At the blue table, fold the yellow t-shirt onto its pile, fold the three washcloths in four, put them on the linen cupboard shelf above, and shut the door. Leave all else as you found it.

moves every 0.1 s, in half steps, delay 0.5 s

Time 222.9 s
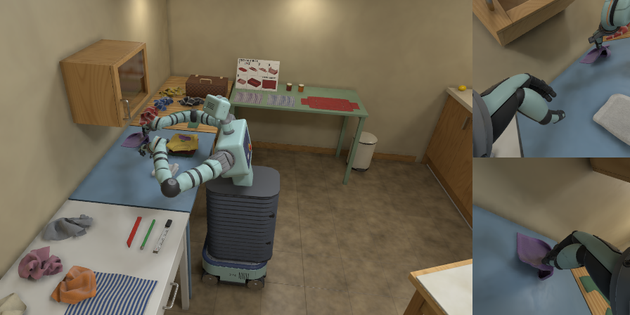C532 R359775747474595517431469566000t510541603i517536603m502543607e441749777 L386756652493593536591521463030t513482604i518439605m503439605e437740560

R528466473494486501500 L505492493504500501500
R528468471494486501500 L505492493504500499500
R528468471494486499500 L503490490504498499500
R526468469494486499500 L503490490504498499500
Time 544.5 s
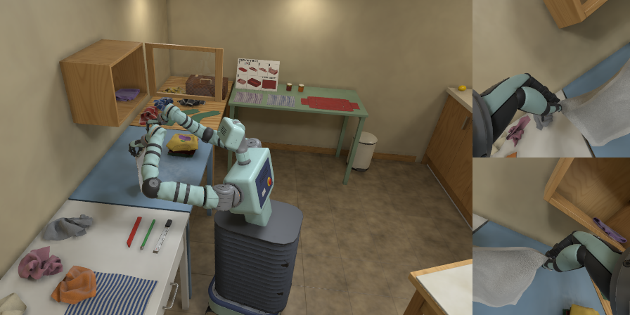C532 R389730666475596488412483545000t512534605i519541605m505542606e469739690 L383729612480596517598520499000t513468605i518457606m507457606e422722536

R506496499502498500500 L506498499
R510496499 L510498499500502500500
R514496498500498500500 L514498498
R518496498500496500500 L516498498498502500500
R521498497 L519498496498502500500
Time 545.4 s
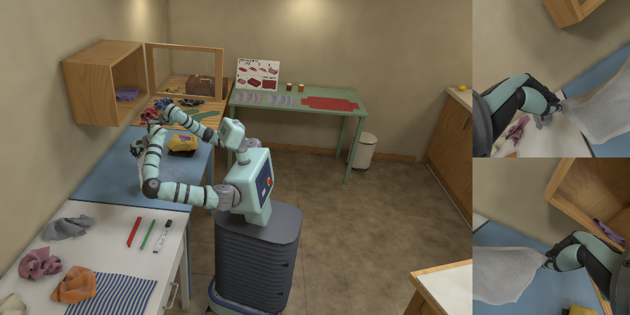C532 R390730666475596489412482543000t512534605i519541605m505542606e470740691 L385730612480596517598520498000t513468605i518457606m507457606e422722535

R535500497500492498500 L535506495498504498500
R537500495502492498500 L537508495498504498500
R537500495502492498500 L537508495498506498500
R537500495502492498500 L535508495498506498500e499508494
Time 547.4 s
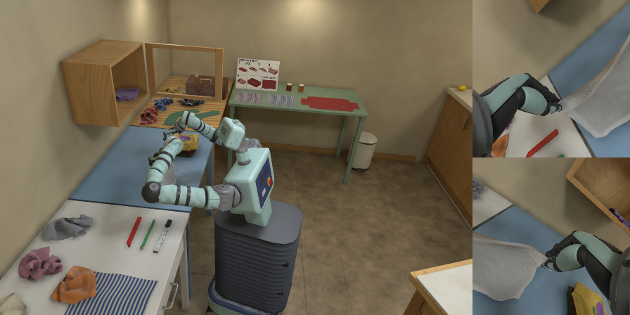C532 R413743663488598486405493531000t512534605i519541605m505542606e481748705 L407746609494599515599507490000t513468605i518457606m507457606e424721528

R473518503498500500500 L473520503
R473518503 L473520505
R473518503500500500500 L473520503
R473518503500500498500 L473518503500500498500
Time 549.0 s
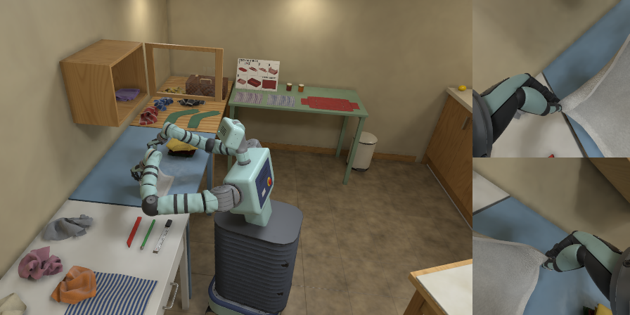C532 R389764666492599485405497532000t512534605i519541605m505542606e474759693 L383767612498599514599503490000t513468605i518457606m507457606e421742531

R486508502 L486508502
R490508501 L490506501
R492506501 L492504501
R494502499 L494504501
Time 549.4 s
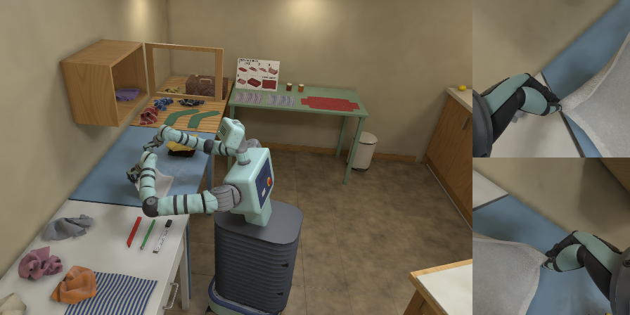C532 R383769666492599485405497531000t512534605i519541605m505542606e472759690 L377772612498599514599503490000t513468605i518457606m507457606e421745533

R498500500 L496502499
hold
R502498500
hold
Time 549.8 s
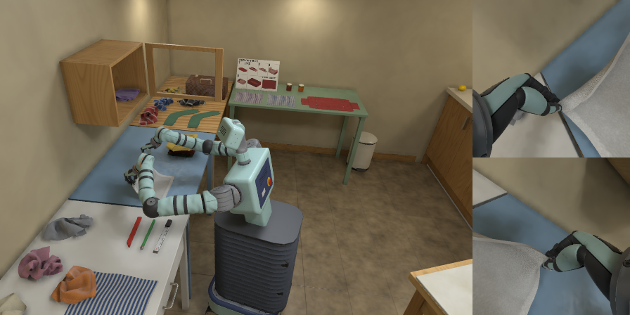C532 R379772667491599485405497532000t512534605i519541605m505542606e471759688 L373774612498599514599503490000t513468605i518457606m507457606e421747534

hold
hold
hold
R506496501 L504498501
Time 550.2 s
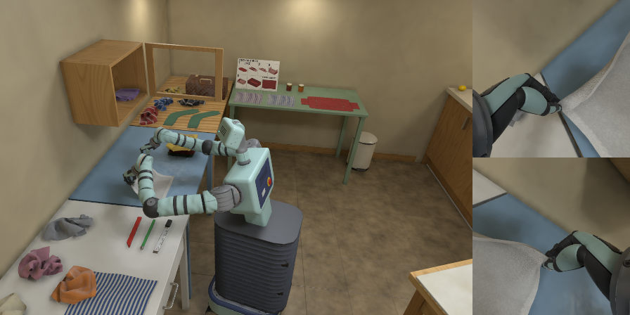C532 R378772667491598485405496532000t512534605i519541605m505542606e470759687 L372775613498599514599503490000t513468605i518457606m507457606e421748534

R508496501500500502500 L508498501500500502500
R514498502 L514498502499500504500
R518498500499500504500 L516498502499500504500
R522500501499500506500 L522498503499500506500
R528500502499500508500 L528500502499500508500
R532502502501500508500 L532502502499500508500
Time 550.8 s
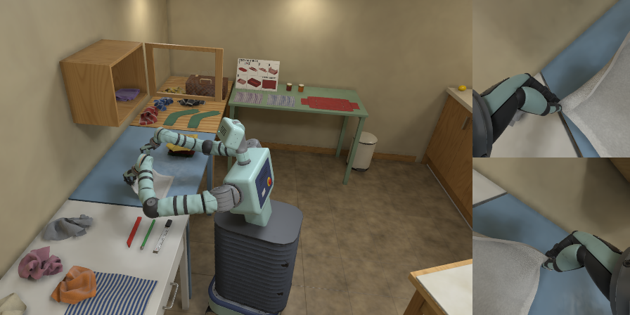C532 R378772667491598485405496532000t512534605i519541605m505542606e470759687 L372775613498599514599504490000t513468605i518457606m507457606e421748534

R534504502501500508500 L534504504499498508500
R536506503499500510500 L534504502499498510500
R536508501499498510500 L534506502499500510500
R534508501501496506500 L534508501499500508500
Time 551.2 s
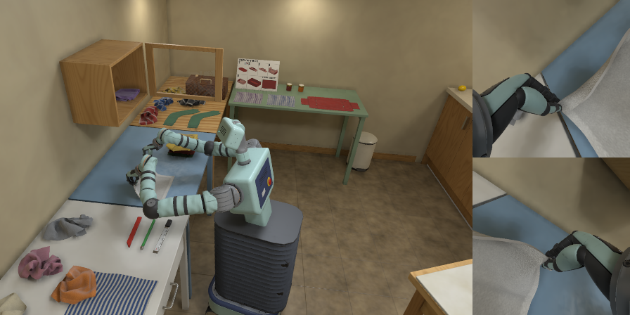C532 R382773667487598485405493532000t512534605i519541605m505542606e473762690 L376776613493599513599508490000t513468605i518457606m507457606e421749533

R533510498501496506500 L532508500499500506500
R533512498501498506500 L532510500501500506500
R533512498503498506500 L532512500501500506500
R533514498503496504500 L531512498499500506500
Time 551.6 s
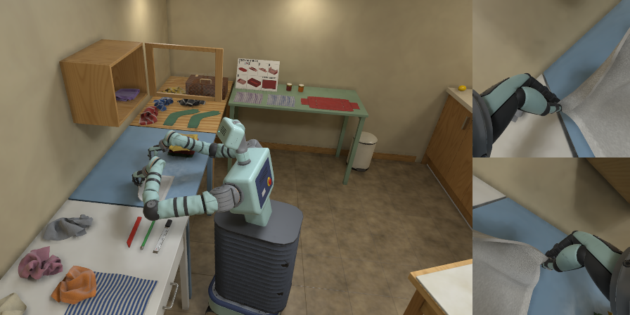C532 R389775668480597485406485532000t512534605i519541605m505542606e479769695 L383777614486598513598515491000t513468605i518457606m507457606e421750532

R531516498501496504500 L531514498499500506500
R529516498501496506500 L529514498501500506500
R529516498501496506500 L529514498501500506500
R531516498501496506500 L529514498501500506500
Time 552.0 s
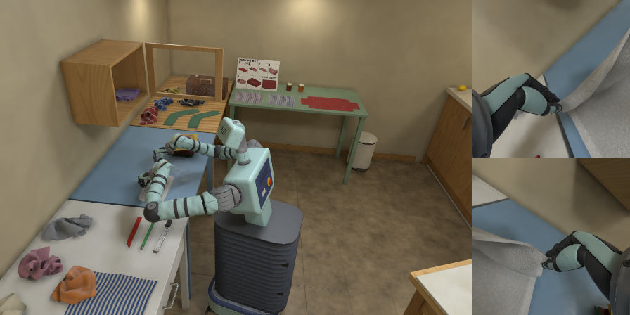C532 R395777668475596486407480530000t512534605i519541605m505542606e485774699 L389780614481597513597521491000t513468605i518457606m507456606e422752531

R531518498501494506500 L529516498499500506500
R529520498501494506500 L528518500499500506500
R527520497501496504500 L526518499501500506500
R525520497501496504500 L527518497501500506500
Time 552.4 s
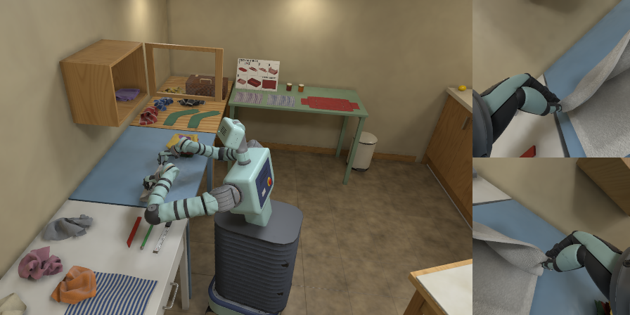C532 R402782667471595487407475527000t512534605i519541605m505542606e492779702 L395784613476596513596525491000t513468605i518457606m507456606e423755531

R525520497501494506500 L525518497499500506500
R525522497501494506500 L525518497499500506500
R525524497501494506500 L523520497501500506500
R523524497501494504500 L523520497501500504500
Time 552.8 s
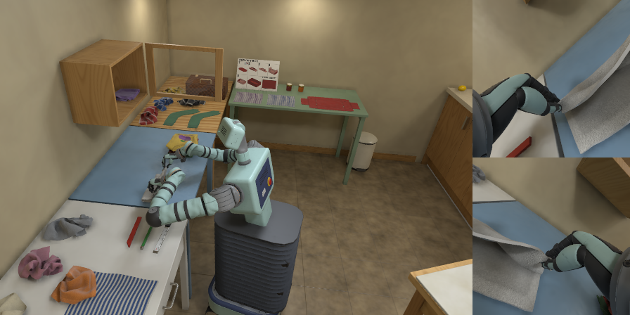C532 R408786667467593487407470523000t512534605i519541605m505542606e499784704 L401788613471595513595530491000t513468605i518457606m507456606e423759531

R521524495501492504500 L523518495499500504500
R515522496501494504500 L517518496499500504500
R508518497499496504500 L508516499
R502514498500496502500 L502514500
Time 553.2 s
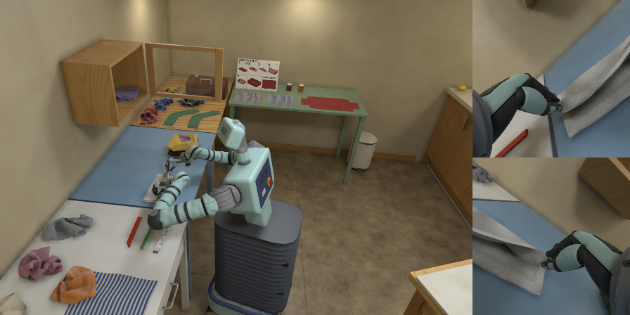C532 R413792667463592486408466519000t512534605i519541605m505542606e507788705 L406793613467593514594534491000t513468605i518457606m507456606e425764532

R498512500 L498512500500500502500
R496506499 L496506499
R496502499 L496502499
hold
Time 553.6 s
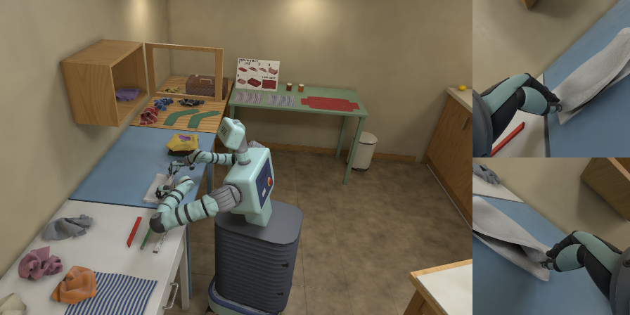C532 R416797666461591485408463515000t512535605i519541605m505542606e514792706 L409797612464592514592537491000t513468605i518457606m507456606e426768532

hold
hold
R502494500t504525488i497484492m499492495 Lt503473487i498516492m497510494
R500494500t502508495i499499498m499504498 L500494498t501490495i500500499m497499498
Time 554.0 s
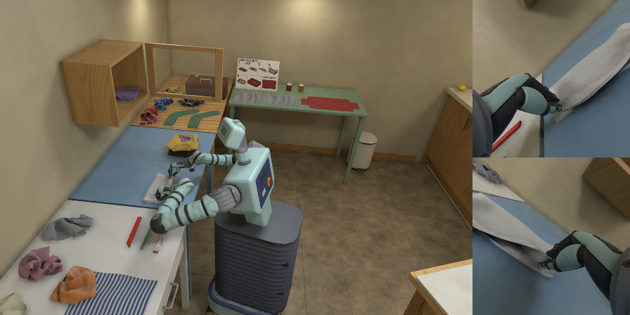C532 R415800666461591485408463514000t512535605i519541605m505542606e515793706 L408800613464592514592538491000t513468605i518457606m507456606e427770532

R500494500t501488499i500516501m499515500 Lt500509499i500485500m497485500
R500492498t502480500i500520501m501519501 L500492500t500517500i500480500m499483500
R500492498t502478500i499521499m501517500 L500492500t500520500i499480499m498484500e496490501
R500494498t501487500i498516498m501514499 Lt500512500i499490499m499491499
Rt500496500i498511497m501510498 L502496498t499506499
